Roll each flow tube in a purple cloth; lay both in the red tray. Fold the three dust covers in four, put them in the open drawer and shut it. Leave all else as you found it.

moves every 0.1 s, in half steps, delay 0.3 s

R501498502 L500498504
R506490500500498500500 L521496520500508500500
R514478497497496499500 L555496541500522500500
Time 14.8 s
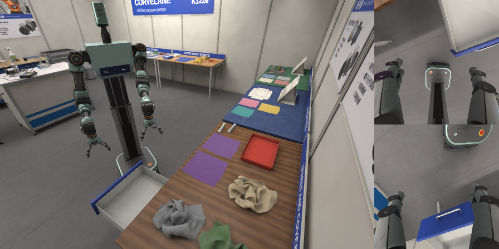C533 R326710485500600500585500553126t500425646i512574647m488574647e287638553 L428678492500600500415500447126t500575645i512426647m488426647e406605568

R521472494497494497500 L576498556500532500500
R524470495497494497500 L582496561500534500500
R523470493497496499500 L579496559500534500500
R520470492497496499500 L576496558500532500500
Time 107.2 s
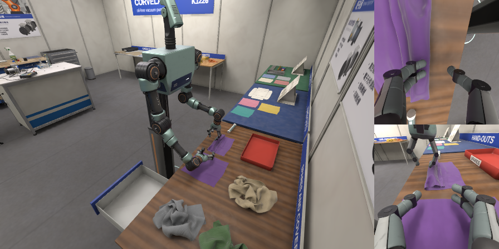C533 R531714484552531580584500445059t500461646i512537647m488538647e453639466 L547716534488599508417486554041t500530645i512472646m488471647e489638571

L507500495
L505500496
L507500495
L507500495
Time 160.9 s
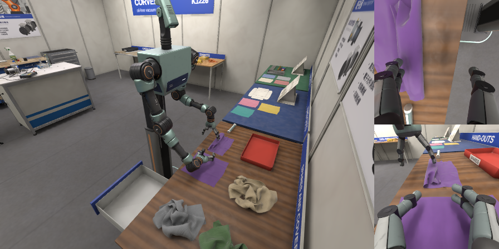C533 R531715483551531580584500446060t500461646i512537646m488537646e455637461 L541715538504600497416505554126t500575646i512426647m488426647e474635580

L498498501
hold
L491502505
L479506512
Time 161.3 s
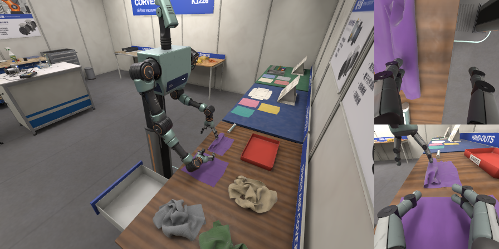C533 R531715483551531580584500446060t500461646i512537646m488537646e455637461 L539714539504600497416505554126t500575646i512426647m488426647e472634582

L479508512
L490508506
L498508501
L500508500
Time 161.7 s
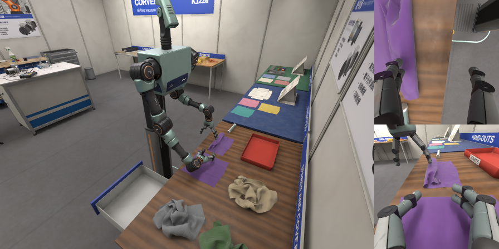C533 R531715483551531580584500446060t500461646i512537646m488537646e455637461 L537715540504600498416505554126t500575646i512426647m488426647e470633582

L500508500
L498508501
L498506501
hold
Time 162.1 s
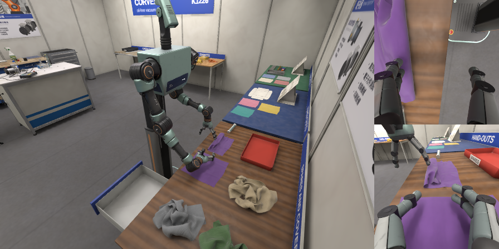C533 R531715483551531580584500446060t500461646i512537646m488537646e455637461 L536717541504600497416505554126t500575646i512426647m488426647e470633583

hold
Lm500500499
hold
L502498499
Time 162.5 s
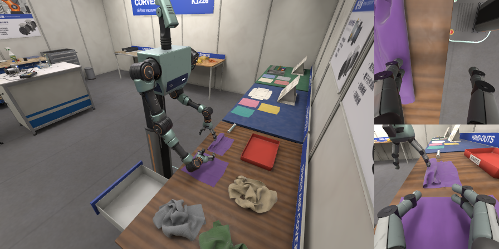C533 R531715483551531580584500446060t500461646i512537646m488537646e455637461 L536718541505600497416505554126t500575646i512426647m488426647e470633583

L507498497m500499500
L509498495
L507498495
L507498495
L507498495
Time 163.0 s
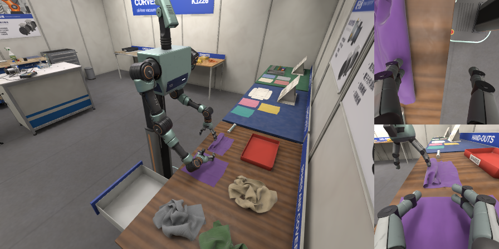C533 R531715483551531580584500446060t500461646i512537646m488537646e455637461 L537718541505600497416505554126t500575646i512426647m488426646e471633582

L507498495m500501500
L507500495
L507500495
L507500495m500501501
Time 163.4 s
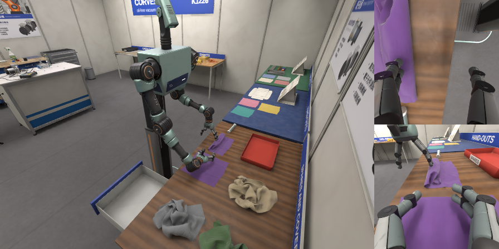C533 R531715483551531580584500446060t500461646i512537646m488537646e455637461 L539718539505600497416505554126t500575646i512426647m488425646e472634581

L509502495
L509502495
L507502495
L507502497
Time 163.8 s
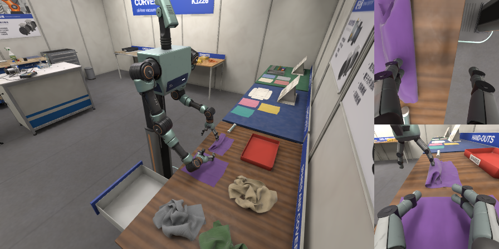C533 R531715483551531580584500446060t500461646i512537646m488537646e455637461 L541718538505600497416506554126t500575646i512426646m488426646e474635580

L507502497
L507502495i500501501
L507502495m500501500
L507504495
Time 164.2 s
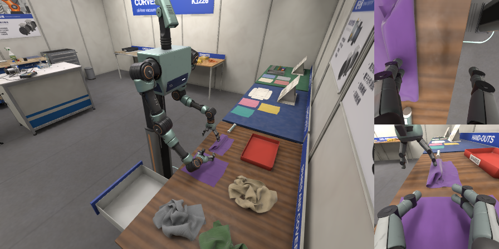C533 R531715483551531580584500446060t500461646i512537646m488537646e455637461 L543718537505600497416506554126t500575646i512425646m488426647e476635579

L507506495i500502501
L507508497
L507508497
L507508497i500504502
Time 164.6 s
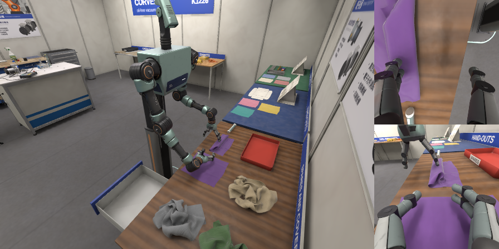C533 R531715483551531580584500446060t500461646i512537646m488537646e455637461 L544718536506600497416507554126t500575646i512424646m488425646e477636578

L507510495m500503501
L506510498i500505502
L502510499
Li500506502m500504502
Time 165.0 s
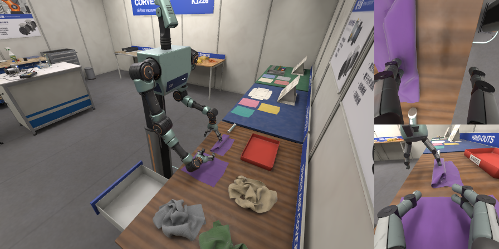C533 R531715483551531580584500446060t500461646i512537646m488537646e455637461 L546718534506600496416507554126t500575646i512424646m488424646e479636578

hold
hold
L501502502i500506502
L502492499
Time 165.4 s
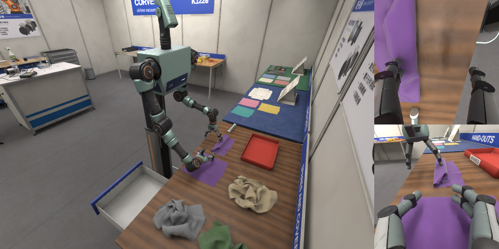C533 R531715483551531580584500446060t500461646i512537646m488537646e455637461 L547718534507600496416508554126t500575646i512424646m488425646e480637577

L506486498m500503501
L504484499
L491484505i500499499m500499499
L479488512i500497499m500498499
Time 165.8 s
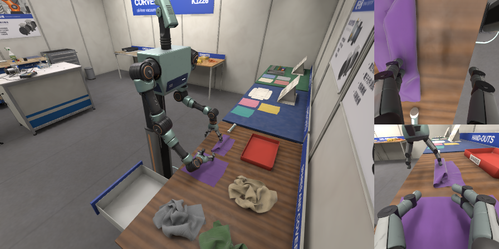C533 R531715483551531580584500446060t500461646i512537646m488537646e455637461 L548718534506600496416507554126t500575646i512427647m488427647e480637577

L474492516i500496499m500497499
L474494516
L475494514
L477494513
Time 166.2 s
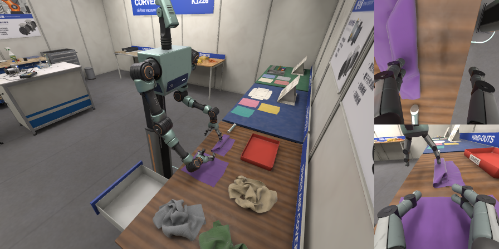C533 R531715483551531580584500446060t500461646i512537646m488537646e455637461 L546715535505600497416505554126t500575646i512429647m488428647e479636577

L487496510
hold
hold
hold
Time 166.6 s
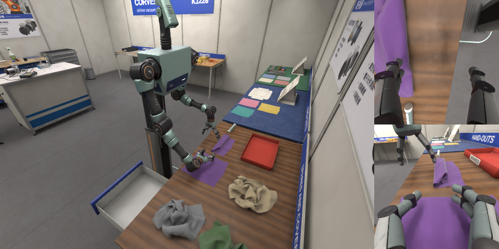C533 R531715483551531580584500446060t500461646i512537646m488537646e455637461 L541714538504600497416505554126t500575646i512426647m488426646e474635580

L503498497t500492500i500508500m500509500
L510496492t500488500i500512500m500512500
L512496491501500502500i500511499m500511499
L512496493t500492499i500510499m500511499
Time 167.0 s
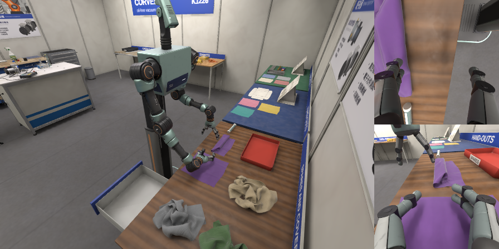C533 R531715483551531580584500446060t500461646i512537646m488537646e455637461 L541714538504600497416505554126t500575646i512426647m488426647e473634581

L512494493t500494500i500511500m500512500
L512494491501500502500t500494499i500512500m500513500
L512496491t500494500i500512500m500513500
L512496491t500493500i500511500m500512500
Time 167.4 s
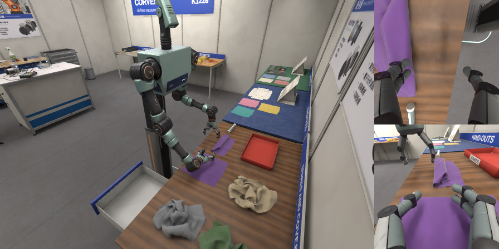C533 R531715483551531580584500446060t500461646i512537646m488537646e455637461 L544713536503600498416504554102t500561646i512442647m488442646e476636579

L512496493501502502500t500492500i500512500m500512500
L514496492t500491500i500512500m500512500
L514496492t500491500i500512500m500510500
L512496493503500501500t500491500i500505500m500505500
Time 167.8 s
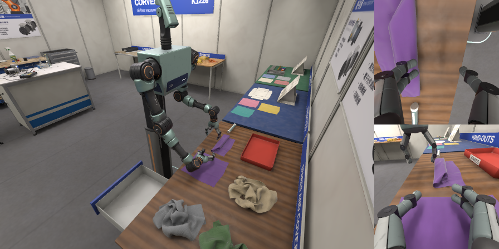C533 R531715483551531580584500446060t500461646i512537646m488537646e455637461 L547712534502600498416503555080t500553646i512456647m488457646e479637577

L512494491t500491500i500504500m500503500
L512494491t500489500m500502500
L512494491501500502500t500498500i500504500m500503500
L512496493t500490498i500511498m500510498
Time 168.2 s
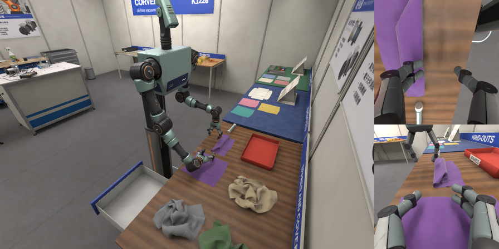C533 R531715483551531580584500446060t500461646i512537646m488537646e455637461 L550712532501600500417501555058t500543646i512467647m488467646e483638575

L512498493t500498500i500502500m500501500
L512500491t500489498i500505499m500506499
L512500491t500500501i500495501m500495501
L512498491m500496501
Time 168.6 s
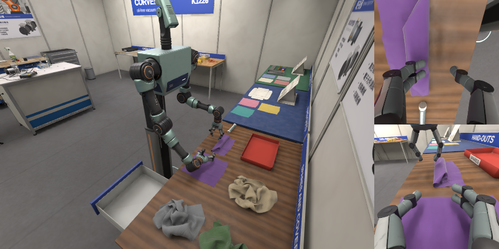C533 R531715483551531580584500446060t500461646i512537646m488537646e455637461 L553711530500600500417500555041t500532645i512474646m488474646e487639572

L512498493t500503501
L512500493i500498500
L512500493
L512500493
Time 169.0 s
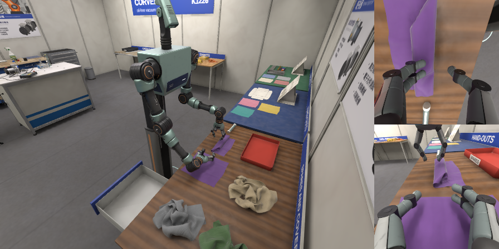C533 R531715483551531580584500446060t500461646i512537646m488537646e455637461 L556711528500600500417500555044t500531646i512470647m488470647e490639571

L512500491
L512500491
L512498491
L512498493
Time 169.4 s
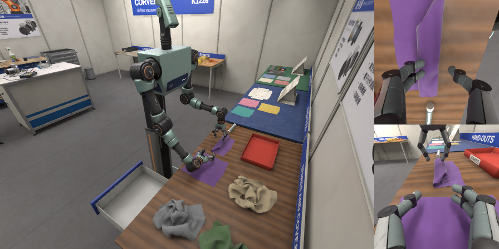C533 R531715483551531580584500446060t500461646i512537646m488537646e455637461 L559712526500600500417500555045t500532646i512469647m488469647e493639569

L512500493
L512500493
L512500491
L510500492
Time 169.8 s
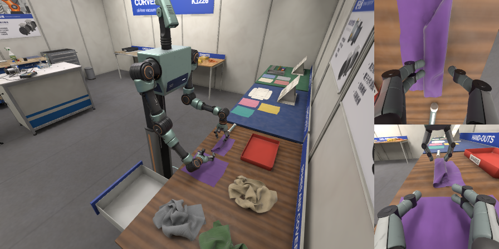C533 R531715483551531580584500446060t500461646i512537646m488537646e455637461 L562712524500600500417500555045t500532646i512469647m488469647e496639567

L505498496
hold
hold
hold
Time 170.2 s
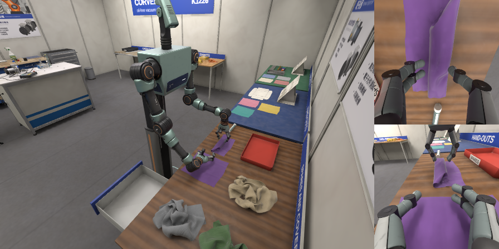C533 R531715483551531580584500446060t500461646i512537646m488537646e455637462 L565712522500600500417500555045t500532646i512469647m488469647e499639565

hold
L500506500500502500500t500497500i500502500m500502500
L500512500t500493498i500505499m500506499
L503512501500502500500t500497499i500502499m500503499
L503512501t500493498i500506499m500506499
L500514500t500502501i500500501m500499501
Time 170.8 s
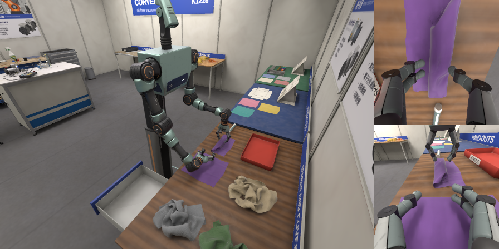C533 R531715483551531580584500446060t500461646i512537646m488537646e455637462 L565713522500600500417500556045t500531646i512469647m488470647e499639565

L500514500500502500500i500499501m500498501
L500514500
L498514501
L498514501
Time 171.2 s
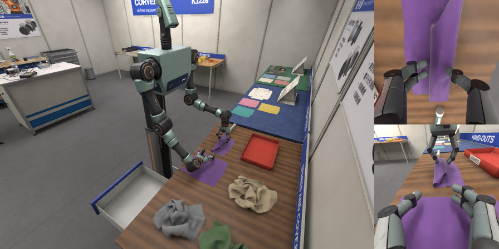C533 R531715483551531580584500446060t500461646i512537646m488537646e455637462 L566716522500600500417500556034t500525644i512474646m488475646e501639565

L500512500
L498512501
L498512501
L498508501
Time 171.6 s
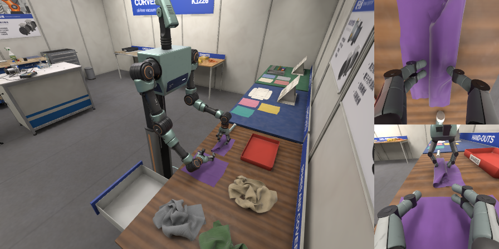C533 R531715483551531580584500446060t500461646i512537646m488537646e455637462 L566720522500600500418500557039t500529646i512472647m488472647e502639564

hold
hold
Lt500496500i500505500m500505500
Lt500495500
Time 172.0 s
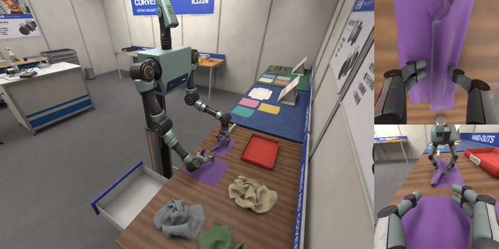C533 R531715483551531580584500446060t500461646i512537646m488537646e455637462 L566722522500600500418500557040t500529646i512472647m488472647e503639564

Lt500495500i500505500m500506500
Lt500495500i500505500m500506500
Lt500495500i500505500m500506500
Lt500495500i500505500m500506500
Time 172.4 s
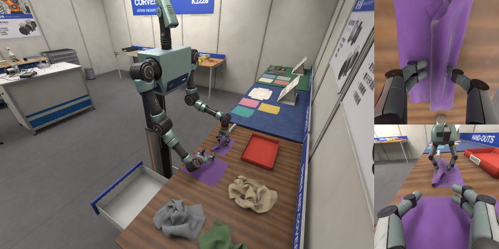C533 R531715483551531580584500446060t500461646i512537646m488537646e455637462 L566722522500600500418500557034t500526646i512475647m488475647e503639564

Lt500499499i500506499m500507499
Li500507499m500508499
Lt500498499i500507499m500503499
Lt500498499i500507499
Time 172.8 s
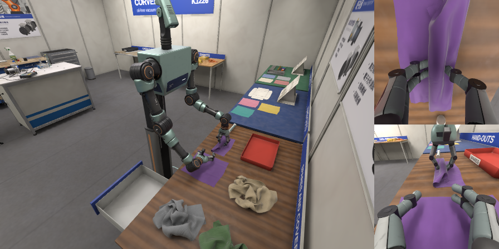C533 R531715483551531580584500446060t500461646i512537646m488537646e455637461 L566722522500600500418500557028t500524646i512478647m488478648e503639564

Lt500498499i500507499
Li500503499m500503499
Lt500492498i500506498m500506498
Lt500487496i500509496m500510497
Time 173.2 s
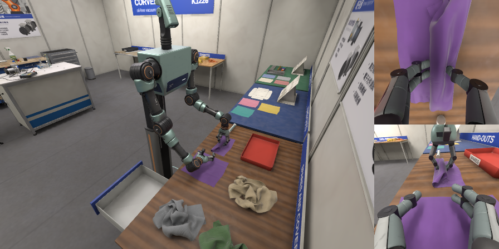C533 R531715483551531580584500446060t500461646i512537646m488537646e455637461 L566722522500600500418500557028t500527646i512481647m488481647e503639564

Lt500484495i500511495m500511496
Li500511496
hold
hold
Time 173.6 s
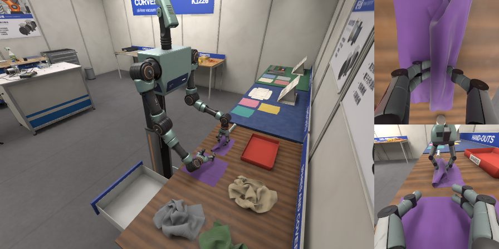C533 R531715483551531580584500446060t500461646i512537646m488537646e455637462 L566722522500600500418500557027t500527646i512483647m488482647e503639564

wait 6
L498498501504498505500
L498496501506498510500
L498496501507498512500
L498494501509496512500
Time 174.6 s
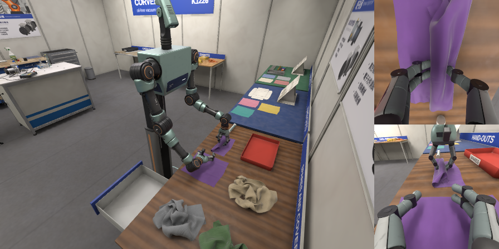C533 R531715483551531580584500446060t500461646i512537646m488537646e455637462 L566722522500600500418500557027t500527645i512483647m488482646e503639564

L498494501509496512500
L496494501509498512500
L496494501507498512500
L493496503507498512500
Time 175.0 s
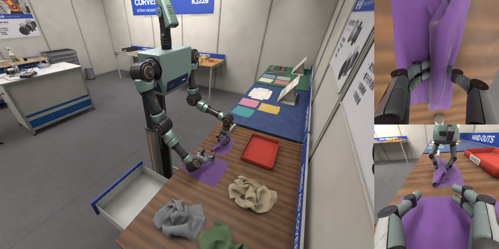C533 R531715483551531580584500446060t500461646i512537646m488537646e455637462 L565722522490599507417488555027t500527645i512483647m488482646e509639560

L491496505506500510500
L491496505506500510500
L491498505506500510500
L491498505508500510500
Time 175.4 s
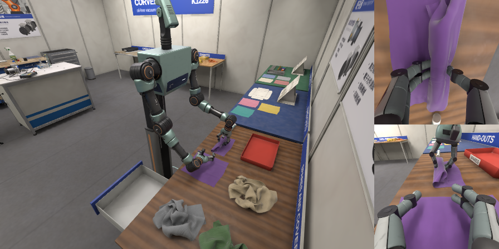C533 R531715483551531580584500446060t500461646i512537646m488537646e455637462 L564721523482598512418478553027t500527645i512483647m488482646e512638558

L493496505508500510500
L493498503506500510500
L491498504506500510500
L491498505506500510500
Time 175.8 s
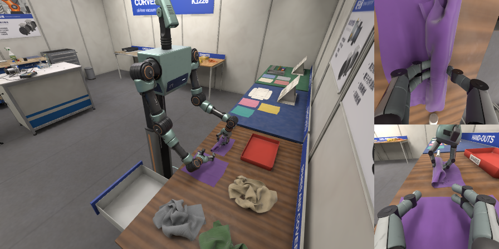C533 R531715483551531580584500446060t500461646i512537646m488537646e455637462 L563721524474595517420469551027t500527645i512483647m488482646e516637556

hold
hold
L498496501500500500500
hold
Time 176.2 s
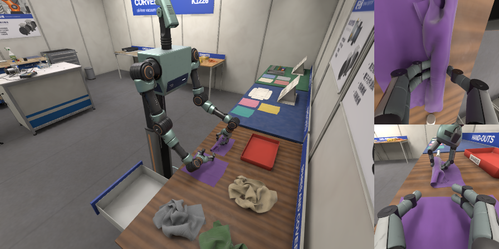C533 R531715483551531580584500446060t500461646i512537646m488537646e455637462 L561721525467592522423460550027t500526645i512483647m488482646e520635553

L498498501
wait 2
L500500500501500502500
L501500497
hold
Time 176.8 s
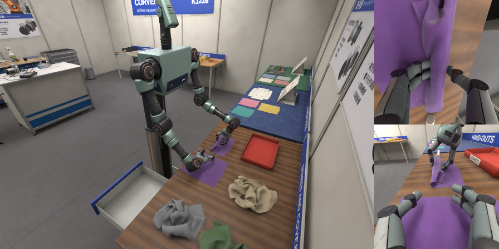C533 R531715483551531580584500446060t500461646i512537646m488537646e455637462 L561721525466591522423459549027t500527645i512483647m488482646e520635553

L502500499
L502500499501500502500
hold
hold
